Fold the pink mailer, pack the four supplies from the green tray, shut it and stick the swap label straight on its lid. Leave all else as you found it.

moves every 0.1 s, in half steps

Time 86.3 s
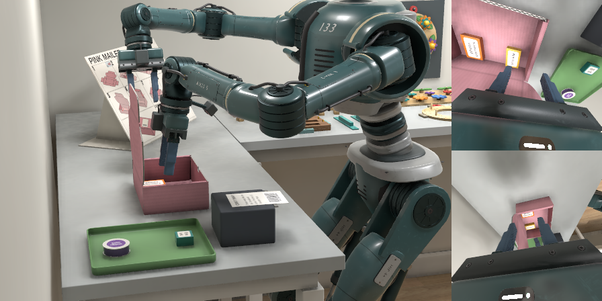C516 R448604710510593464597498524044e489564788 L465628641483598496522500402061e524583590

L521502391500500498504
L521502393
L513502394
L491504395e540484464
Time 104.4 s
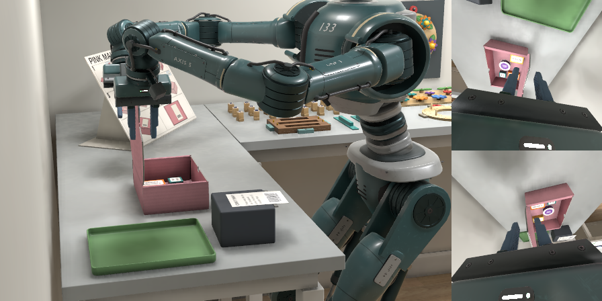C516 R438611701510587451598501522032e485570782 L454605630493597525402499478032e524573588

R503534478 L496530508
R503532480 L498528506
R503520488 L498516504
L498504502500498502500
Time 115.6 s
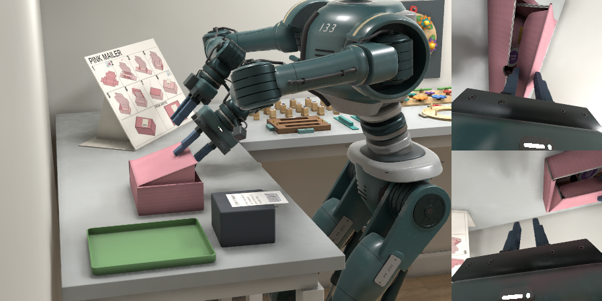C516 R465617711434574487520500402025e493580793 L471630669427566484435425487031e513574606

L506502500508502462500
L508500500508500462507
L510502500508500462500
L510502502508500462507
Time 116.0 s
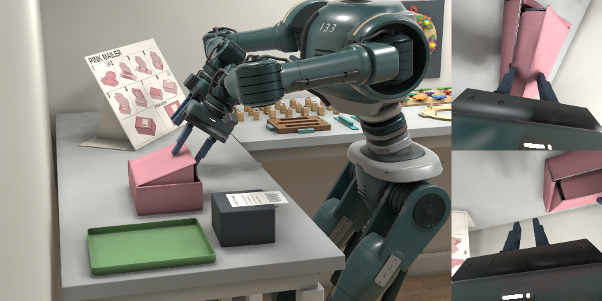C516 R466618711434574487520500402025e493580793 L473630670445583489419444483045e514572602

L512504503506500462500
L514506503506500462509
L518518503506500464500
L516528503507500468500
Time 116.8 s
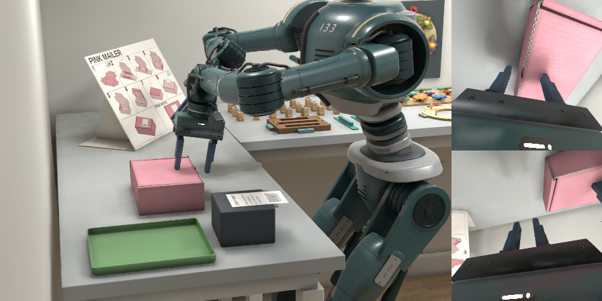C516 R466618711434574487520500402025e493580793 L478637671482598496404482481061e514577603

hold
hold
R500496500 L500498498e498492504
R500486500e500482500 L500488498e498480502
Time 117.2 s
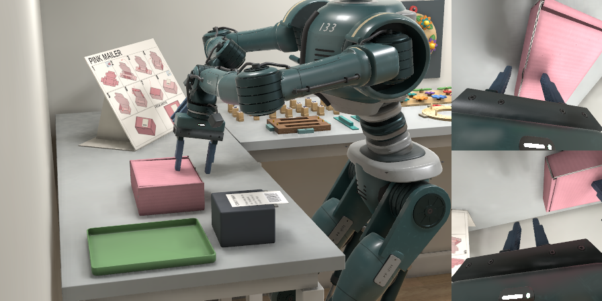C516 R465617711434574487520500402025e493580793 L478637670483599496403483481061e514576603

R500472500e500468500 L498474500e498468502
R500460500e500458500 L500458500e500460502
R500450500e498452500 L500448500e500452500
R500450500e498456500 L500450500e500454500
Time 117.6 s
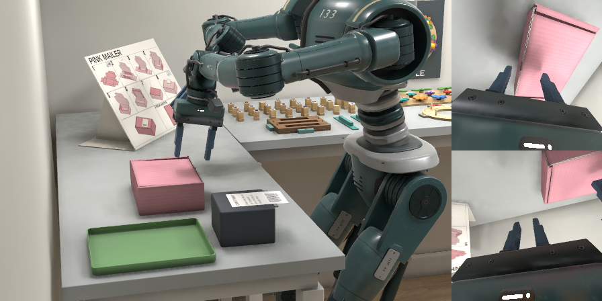C516 R465607711434574487520500402025e493572793 L478627671483598496403483480061e514568603

R502456500e500460500 L498456500e500460502
R500458500e500460500 L498456500e500460502
R500458500e500458500 L500458500e500458502
R500458500e500458500 L500458500e500456502
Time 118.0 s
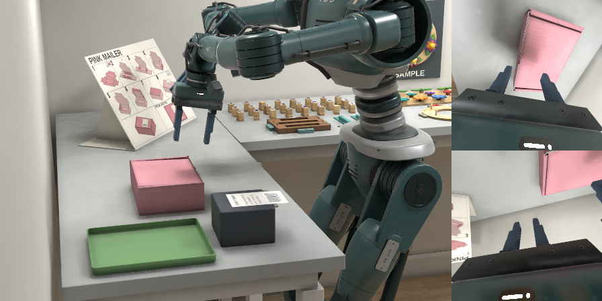C516 R466598711434574487520500402025e493563793 L478618671483598496403483480061e514559603

R500458500e500456500 L500458500e500456502
R500456500e500456500 L500456500e500456500
R500458500e500458500 L500460500e500458500
R500464500e500460500 L500464500e500460502
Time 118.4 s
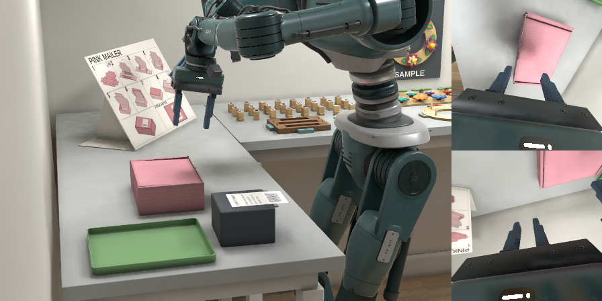C516 R466589711434574487520500402025e493553793 L478609671483598496403483480061e514549603

R500476500e502466500 L500474500e500468502
R500490500
hold
hold
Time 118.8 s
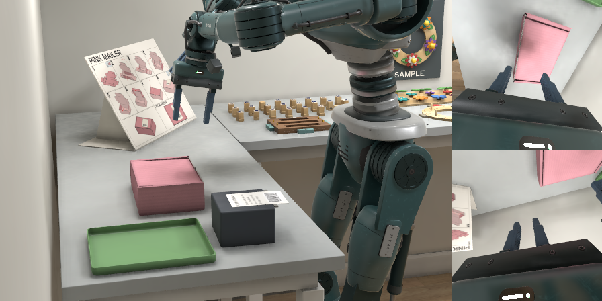C516 R466587711434574487520500402025e493549793 L478607671483598496403483480061e514545603

hold
hold
L515504475495500520496
L530508451490500540491
L539510440490502550500
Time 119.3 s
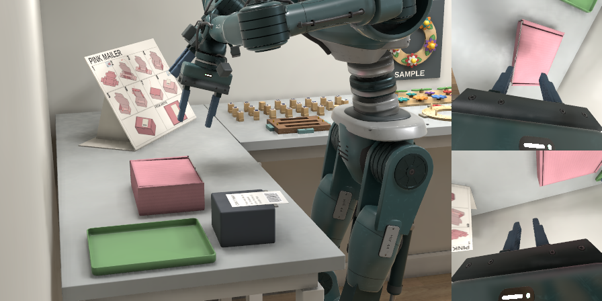C516 R466587711434574487520500402025e493549793 L481608666469595493407469481052e517545598

L537508442492502550496
L537510444492502550500
R496502498500500498500 L537508446492502548495
R485516483502500490500 L539508444492502548500
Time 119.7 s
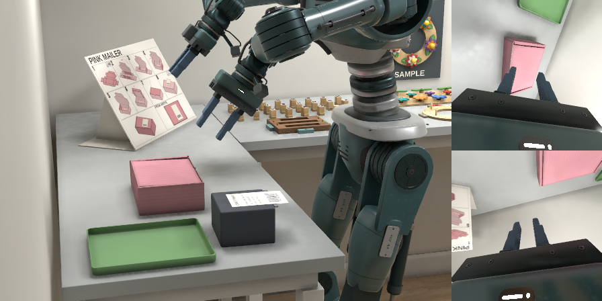C516 R466587711435574487520500402025e493549793 L488610655441580489421440485044e525549587

R473532467503500480500 L537508442490500550495e535534470
R468542460503500474500 L535510444490500550500e539544474
R466542460505500474500 L535508444492502550495e558554469
R468540460505500476500 L539508444492502550500e578562460
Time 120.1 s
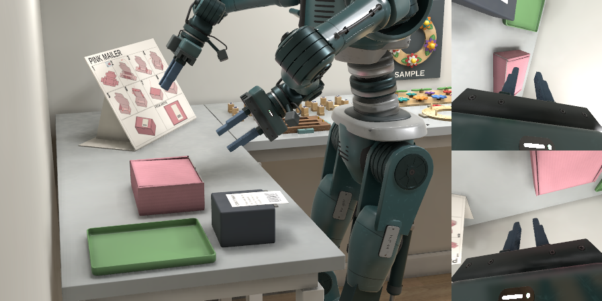C516 R460594704446584489520500402025e488551784 L496612643417554484447416490034e535558580

R468538458505500476500 L547510440492502548500e592560460
R468540460503500474500 L563516441492502540500e606548457
R466540460503500474500 L577520441495502528500e620534459
R468540460505500476500 L587524446497500516500e622518464
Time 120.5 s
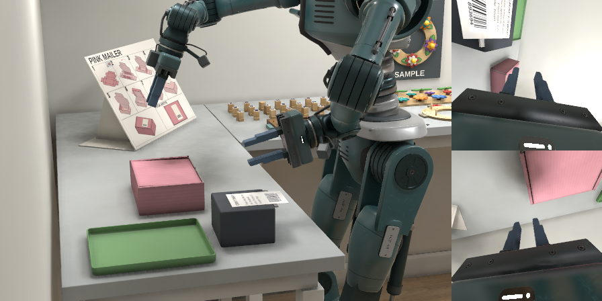C516 R453603696463592492520500402025e484554773 L508615630405525483475403496033e558568571

R468540460505500476500 L590526450498500506497e620504469
R468540460503500476500 L590528452e611490475
R466540460503500476500 L588532454e597484482
R466540460505500476500 L566548459e568496495
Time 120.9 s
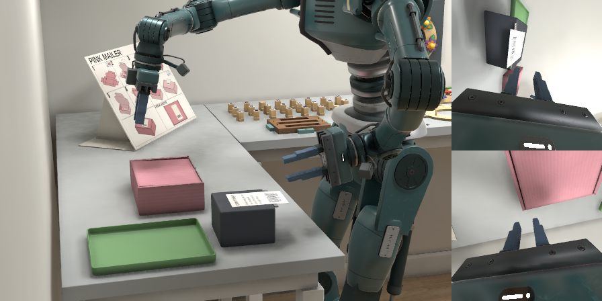C516 R445612686482598496520500402025e481556758 L530622618404521482479402497030e582567566

R468538462505500476500 L540560466e540510504
R479524477503500486500 L515542481e518512505
R492508494 L504516494
hold
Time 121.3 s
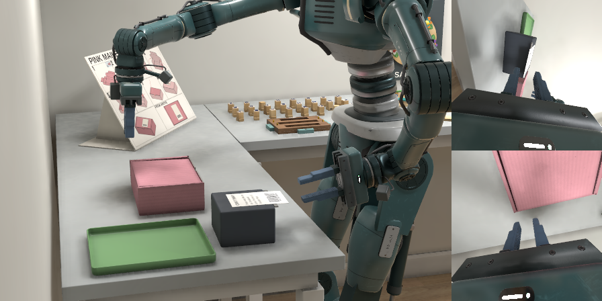C516 R441618680494600499520500402025e481557747 L535631613404520483480402497030e587569567

hold
hold
hold
L484504495500500502497
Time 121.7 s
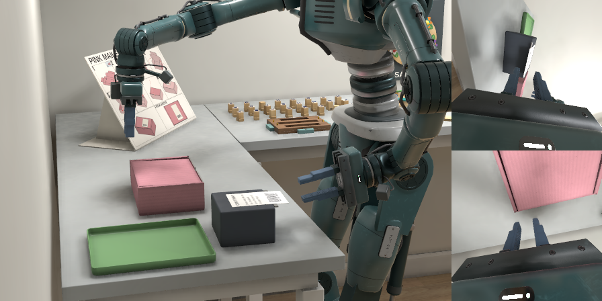C516 R441617681493600499520500402025e481557747 L535630613404521482480402497030e587569567

L466508492500500504495
L458510490500500506500
L460510490500500506500
L460508490500500506500
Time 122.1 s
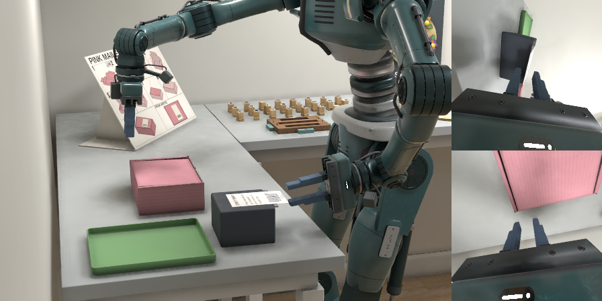C516 R441617681493600499520500402025e481557747 L529632612403517482483402497025e584570568

L462508490500500506500
L476506495
L492502498500500500497
L500498500500500500500
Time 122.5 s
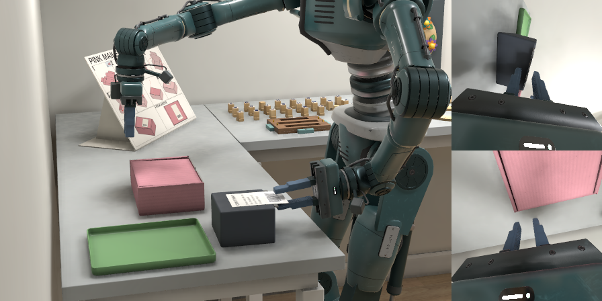C516 R441617681493600499520500402025e481557747 L522634610403514483486401497024e582571568

hold
L500500500500500500478
hold
hold
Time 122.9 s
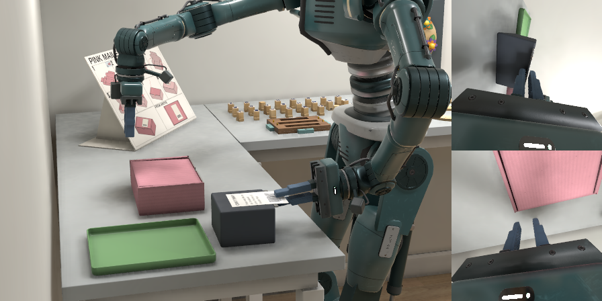C516 R441617681493600499520500402025e481557747 L522633610403514483486401497005e582571568

hold
hold
hold
hold
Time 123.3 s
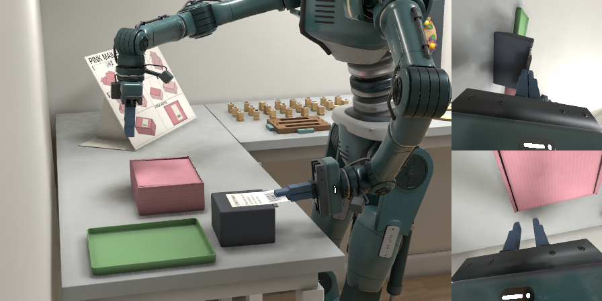C516 R441617681493600499520500402025e481557747 L522632610402512482488401497000e582571568

hold
L510492502
L522472505
L540446508e525462483
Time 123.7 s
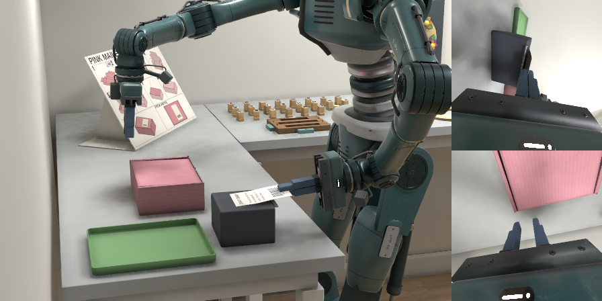C516 R441618681493600499520500402025e481557747 L525628611403514482486401497000e584569567

L540430510e527454481
L511432519e517468489
L477446531e496492498
L440470541e468522509
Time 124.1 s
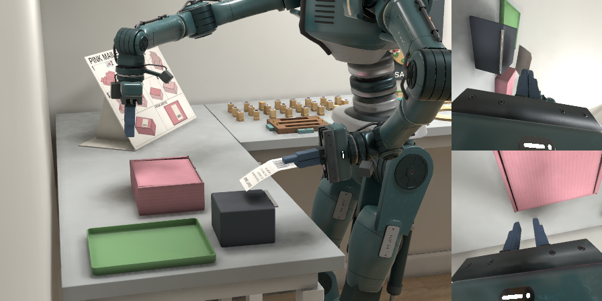C516 R441617681493600499520500402025e481557747 L525615616403514482486401497000e587563565

L414490546e445542518
L404500548500498500500e433548523
L406500548e431546531
L413500558e428548539
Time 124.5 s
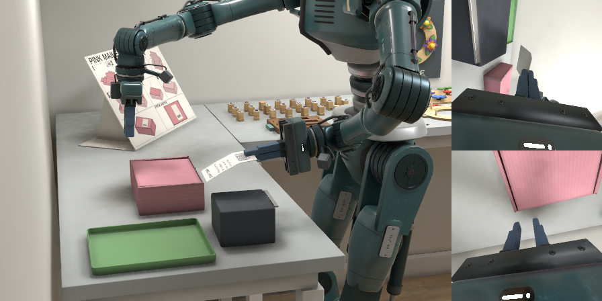C516 R441617681493600499520500402025e481557747 L507615625403514482486401497000e574572569

L423500571e426552549
L434500581e427554559
L442500587500498500500e431554569
L448502592e436552575
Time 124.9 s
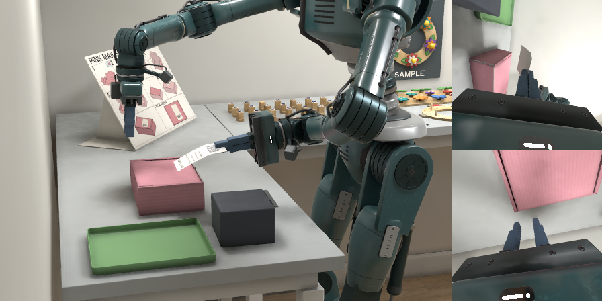C516 R441617681493600499520500402025e481557747 L491615644403514481487401497000e558584581

L448502592e440546579
L448502592e444538582
L448502592e446530586
L448504588e452524586
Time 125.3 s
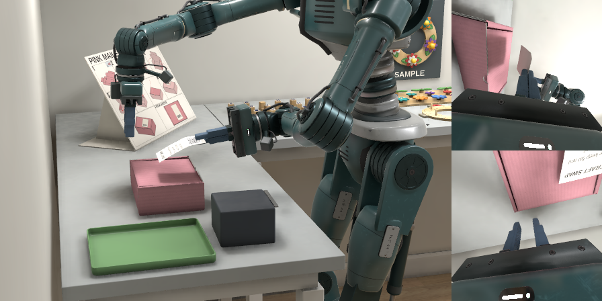C516 R441617681493600499520500402025e481557747 L479615663403514480487401497000e546593599

L446508576500500500500e460518578
L450522550e473510557
L457532522
L474526505
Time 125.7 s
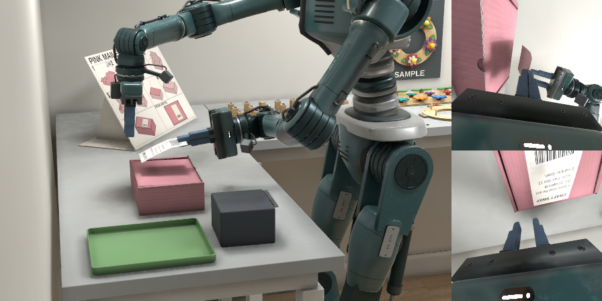C516 R441617681493600499520500402025e481557747 L470619672403513480487401497000e539595612

hold
hold
hold
hold
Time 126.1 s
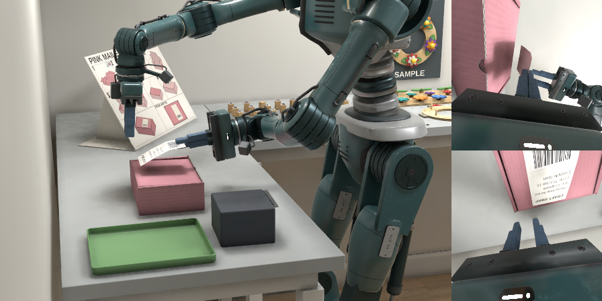C516 R441617681493600499520500402025e481557747 L469621672403514480487401497000e539595612

R517514479 L500514502
R532528455 L500526506
R541536446 L504532506
R536538452 L506530504
